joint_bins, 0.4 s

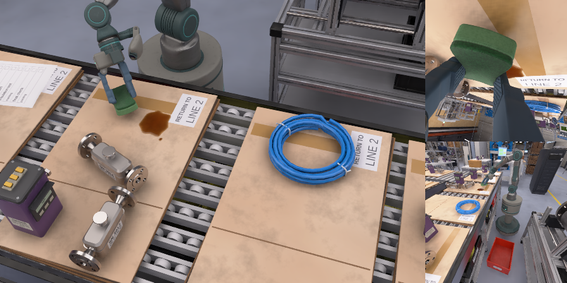R joints 60 -4 130 56 47 -100, 370 -285 986, 68 4 -73, -5 100 1, 47. Torso joints 22. Camera 1456 -448 1975, -61 23 -76, 42 91 -6

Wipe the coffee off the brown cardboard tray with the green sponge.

99 115 140 123 70 194 129 128
